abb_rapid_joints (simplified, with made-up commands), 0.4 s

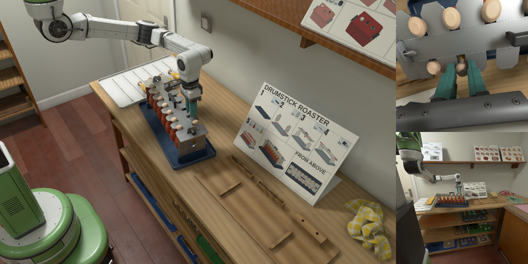R joints 4 70 83 87 -71 -92 -76, 649 -407 1071, -1 -7 -100, 23 97 -7, 23. Torso joints 593. Base. Camera 31 -1208 1905, 46 57 -68, 78 -63 0
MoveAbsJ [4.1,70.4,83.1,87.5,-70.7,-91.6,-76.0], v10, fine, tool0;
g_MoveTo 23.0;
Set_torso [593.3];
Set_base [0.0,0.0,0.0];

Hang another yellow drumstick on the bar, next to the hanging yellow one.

MoveAbsJ [3.6,70.0,84.1,88.7,-70.7,-90.5,-76.9], v30, fine, tool0;
g_MoveTo 38.0;
Set_torso [594.2];
Set_base [0.0,0.1,0.0];
